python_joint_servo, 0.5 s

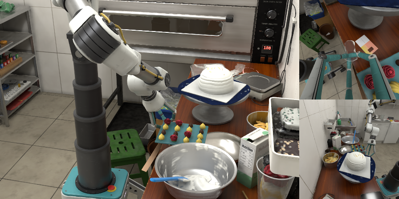R joints 72 63 -121 117 -137 23 -40, 358 -136 830, 28 46 -84, 53 -81 -27, 0, tips 0 -6 195, 5 0 195, -5 3 197. Torso joints 496. Base. Camera 475 -1476 1628, -12 88 -46, 99 13 -1
arm.servo_j([1.260, 1.093, -2.108, 2.041, -2.392, 0.397, -0.705])
arm.gripper.move(0.000)
arm.move_thumb(0.000, -0.006, 0.195)
arm.move_index(0.005, 0.000, 0.195)
arm.move_middle(-0.005, 0.003, 0.197)
torso.move(0.496)
base.move(0.000, 0.000, 0.000)

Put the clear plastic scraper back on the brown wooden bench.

arm.servo_j([1.304, 1.109, -2.116, 2.078, -2.349, 0.422, -0.727])
arm.move_thumb(0.000, -0.005, 0.196)
arm.move_index(0.001, 0.001, 0.195)
arm.move_middle(0.001, -0.001, 0.195)
